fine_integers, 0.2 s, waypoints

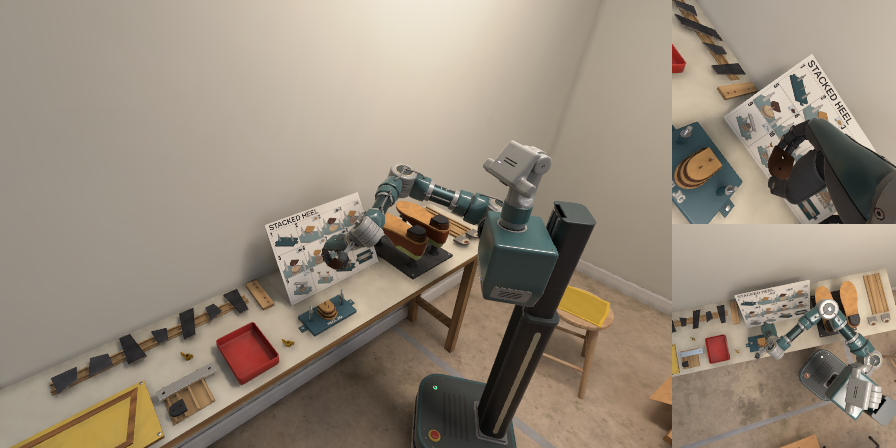R 565 43 171, 3 -19 -98, 93 -36 10, 39, tips 16 18 124, 24 73 125, 6 73 125, -10 43 56, -22 42 51. Base. Camera 340 989 937, 20 -82 -53, -97 -24 1
56532,4274,17102,24479,16687,-1269,3936,1575,1848,12399,2385,7292,12518,648,7275,12538,-976,4304,5567,-2203,4180,5093,0,0,0

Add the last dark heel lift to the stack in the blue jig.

57663,11805,10087,28041,13937,-170,2451,1677,3047,12196,2324,6762,12420,621,6721,12310,-985,4328,5551,-2170,4181,5092,56,-23,3
